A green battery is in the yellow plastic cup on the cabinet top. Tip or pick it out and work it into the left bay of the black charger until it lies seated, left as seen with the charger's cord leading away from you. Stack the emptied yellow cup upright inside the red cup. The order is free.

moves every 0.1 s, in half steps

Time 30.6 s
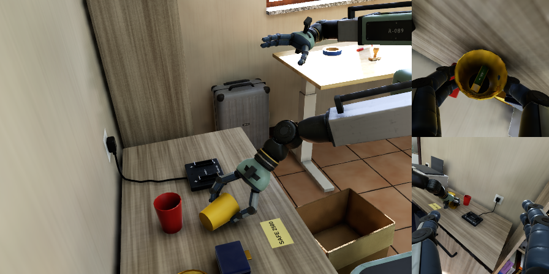C530 R556580519428507431433467567126t500425646i512574647m488574647e612572539 L499645410429566474561538430056t500537645i512464647m488465647e564597417

L511498510476500527500
L509500507476500527500
L502500500479500523500
L493500493483500518500
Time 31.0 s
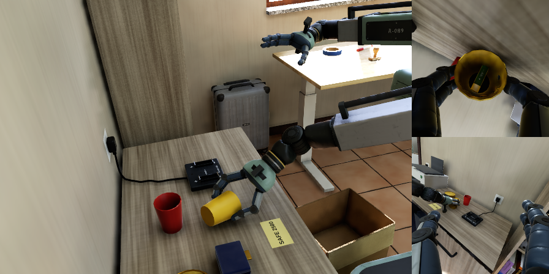C530 R556580519428507431433467567126t500425646i512574647m488574647e612572539 L500644411422553467556538426055t500537645i512464647m488464647e569604422

L486500486486500514500
L482500483488500513500
L486500486491500509500
hold
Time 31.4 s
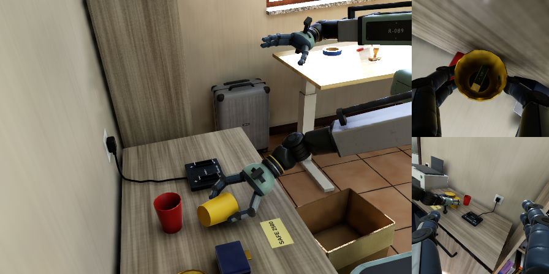C530 R556580519428507431433467567126t500425646i512574647m488574647e612572539 L498644410418544464553537423055t500537645i512464647m488464647e569608422

hold
hold
hold
L497500494507500493500
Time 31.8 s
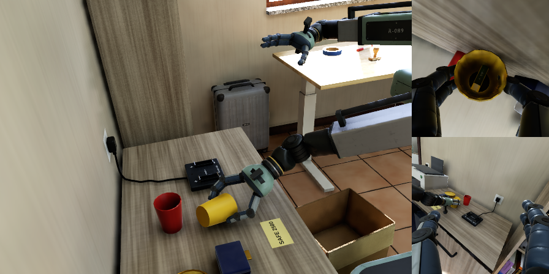C530 R556580519428507431433467567126t500425646i512574647m488574647e612572539 L497644409417542463552536423055t500536645i512464647m488464647e569608422

L493500491514500484500
L489500488521500479500
L489500488524500475500
L489500490524500475500
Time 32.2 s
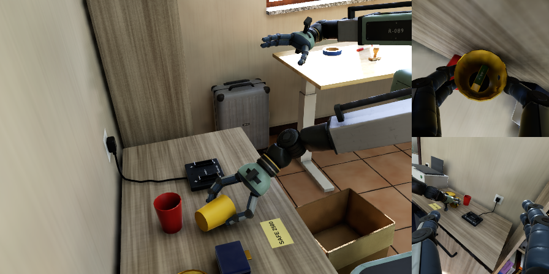C530 R556580519428507431433467567126t500425646i512574647m488574647e612572539 L496645408422553468556538426055t500536645i512464647m488464647e566603418

L489500490524500473500
L489502490524500473500
L489502490524500475500
hold
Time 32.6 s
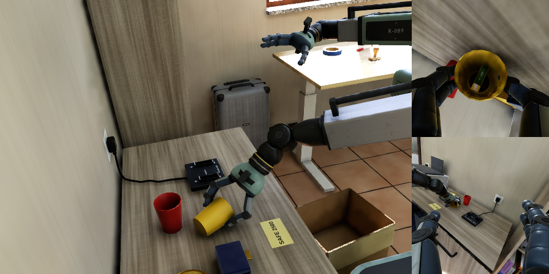C530 R556580519428507431433467567126t500425646i512574647m488574647e612572539 L495646406432569476563538432055t500537645i512464647m488464647e559596414

L495500495509500491500
hold
hold
hold
hold
